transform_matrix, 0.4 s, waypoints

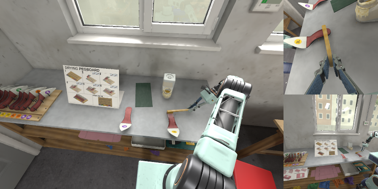R 519 -169 42, -27 63 -73, 96 15 -22, 13. Base. Head 6 49. Camera -2 143 761, 66 7 -75, 10 -99 0
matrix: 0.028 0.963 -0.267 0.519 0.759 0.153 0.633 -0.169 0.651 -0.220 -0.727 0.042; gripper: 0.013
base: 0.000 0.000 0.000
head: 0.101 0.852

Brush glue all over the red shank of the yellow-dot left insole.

matrix: 0.029 0.964 -0.263 0.535 0.758 0.151 0.634 -0.168 0.651 -0.218 -0.727 0.042; gripper: 0.009
head: 0.098 0.850
